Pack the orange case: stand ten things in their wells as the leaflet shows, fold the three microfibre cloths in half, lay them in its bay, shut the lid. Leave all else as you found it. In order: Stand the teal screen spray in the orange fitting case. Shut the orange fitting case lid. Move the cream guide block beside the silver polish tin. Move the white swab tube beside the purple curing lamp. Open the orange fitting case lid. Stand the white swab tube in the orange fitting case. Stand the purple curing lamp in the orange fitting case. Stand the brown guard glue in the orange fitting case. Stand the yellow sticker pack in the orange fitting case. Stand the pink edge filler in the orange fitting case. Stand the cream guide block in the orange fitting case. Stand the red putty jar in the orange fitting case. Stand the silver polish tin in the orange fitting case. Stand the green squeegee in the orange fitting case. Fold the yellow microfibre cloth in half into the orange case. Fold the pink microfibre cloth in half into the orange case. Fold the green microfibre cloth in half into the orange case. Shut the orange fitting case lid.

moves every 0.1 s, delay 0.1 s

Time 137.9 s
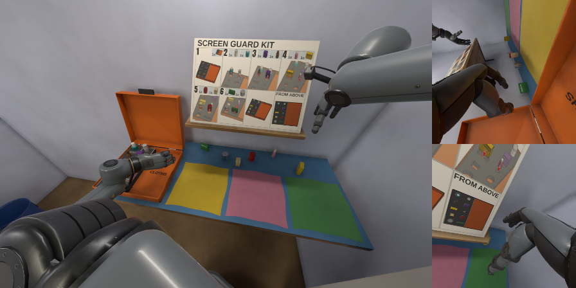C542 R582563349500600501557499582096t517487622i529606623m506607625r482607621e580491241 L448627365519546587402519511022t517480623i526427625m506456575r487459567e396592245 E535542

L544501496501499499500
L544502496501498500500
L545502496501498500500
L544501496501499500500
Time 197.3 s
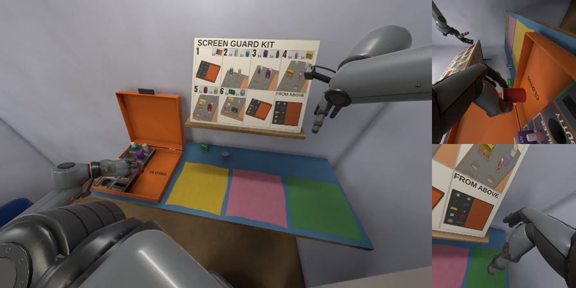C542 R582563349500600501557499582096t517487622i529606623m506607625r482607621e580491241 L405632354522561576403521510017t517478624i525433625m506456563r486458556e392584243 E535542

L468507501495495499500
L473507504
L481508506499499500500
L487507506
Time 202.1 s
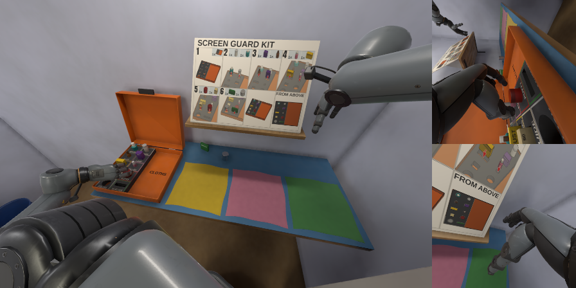C542 R582563349500600501557499582096t517487622i529606623m506607625r482607621e580491241 L391639356517563575402518506034t516489624i527419625m506456575r487460567e392586248 E535542

L523487503501508501500
L535489506502510501500
L544491507502510501500
L550493508502510501500
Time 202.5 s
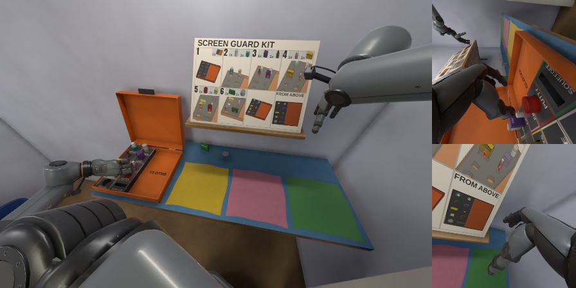C543 R583563349500600501557499582096t517487622i529606623m506607625r482607621e580491240 L403633357525562574403517519034t516489624i527419625m506456575r487460567e391584249 E535542

L551494509502510501500
L549496509501509501500
L544499508500506501500
L542500509499503500500
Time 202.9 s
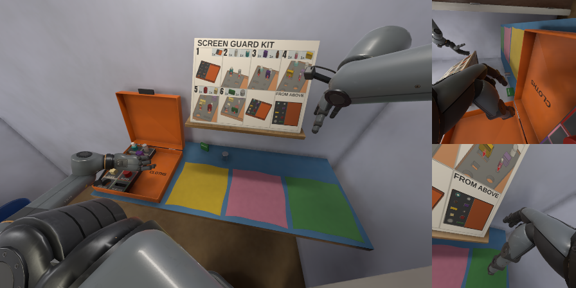C542 R582563349500600501557499582096t517487622i529606623m506607625r482607621e580491241 L422631360533561572406515531034t516489624i527419625m506456575r487460567e390585253 E535542

L541501510499501500500
L540502510499500500500
L540502510498500500500
L540503511498500500500
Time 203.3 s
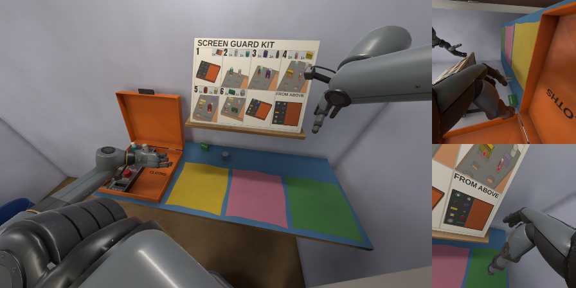C542 R582563349500600501557499582096t517487622i529606623m506607625r482607621e580491241 L441632365535562570407515533034t516489624i527419625m506456575r487460567e391587258 E535542

L541504511498500501500
L541503511e505507522
L540504511499500500500
L540504511498500500500
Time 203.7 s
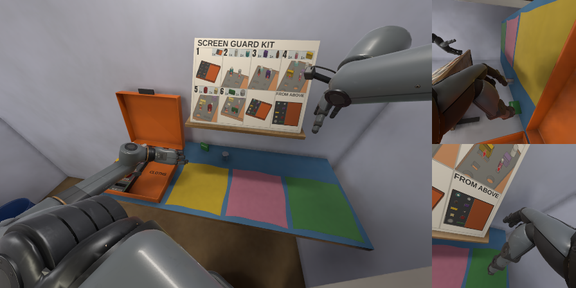C543 R582563349500600501557499582096t517487622i529606623m506607625r482607621e580491240 L461634370534565568407515533034t516489624i527419625m506456575r487460567e393590270 E535542

L540504511
L541504511498500500500
L543504510498499500500
L544504508499497500500
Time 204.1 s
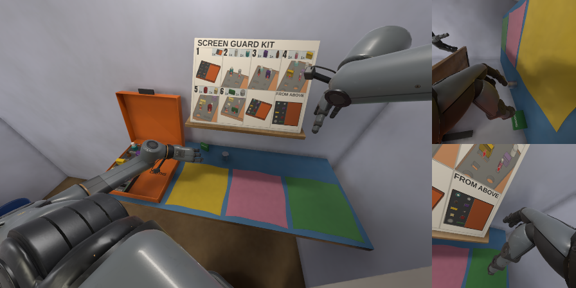C543 R582563349500600501557499582096t517487622i529606623m506607625r482607621e580491240 L479636375534567566407515532034t516489624i527419625m506456575r487460567e397591283 E535542

L546504507499496499500
L546504507498496499500
L545505508498496499500
L539506511498496499500
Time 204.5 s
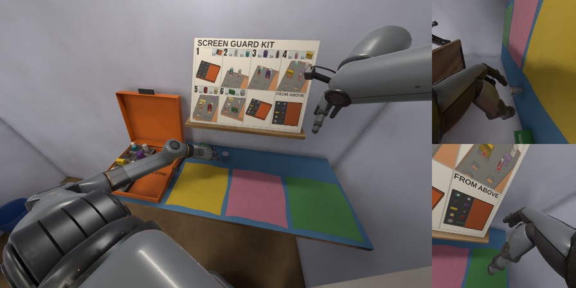C542 R582563349500600501557499582096t517487622i529606623m506607625r482607621e580491241 L498638379530569566405516526034t516489624i527419625m506456575r487460567e403591297 E535542

L532508513498496499500e521506524
L523511515
L515515516
L509516515
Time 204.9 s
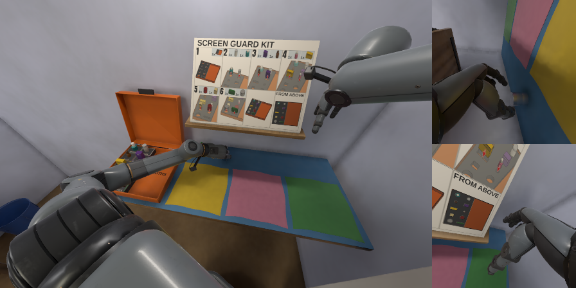C543 R582563349500600501557499582096t517487622i529606623m506607625r482607621e580491240 L510642384528570566404518521034t516489624i527419625m506456575r487460567e410594304 E535542

L505514511
L503508506500499500500
L501503502
L500500501
